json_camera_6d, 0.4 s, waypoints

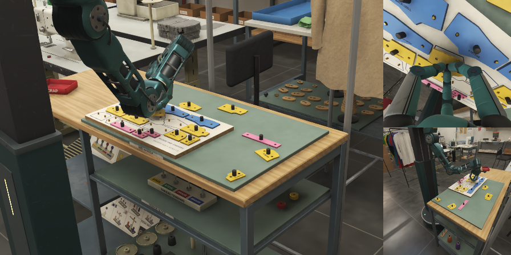R -126 -73 1749, -20 91 36, 70 39 -60, 7, tips 0 -12 152, 10 6 152, -10 6 152. Base. Camera 725, -5 -91 -42
{"arm": {"position": [-0.126, -0.073, 1.749], "rotation": [0.689, -0.134, 0.713, 0.698, 0.388, -0.602], "gripper": 0.007, "thumb": [0.000, -0.012, 0.152], "index": [0.010, 0.006, 0.152], "middle": [-0.010, 0.006, 0.152]}, "base": [0.000, 0.000, 0.000]}

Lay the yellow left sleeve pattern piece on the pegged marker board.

{"arm": {"position": [-0.126, -0.062, 1.754], "rotation": [0.686, -0.132, 0.715, 0.702, 0.378, -0.604], "gripper": 0.000, "thumb": [0.000, -0.013, 0.152], "index": [0.009, 0.006, 0.152], "middle": [-0.009, 0.006, 0.152]}, "base": [0.000, 0.000, 0.001]}
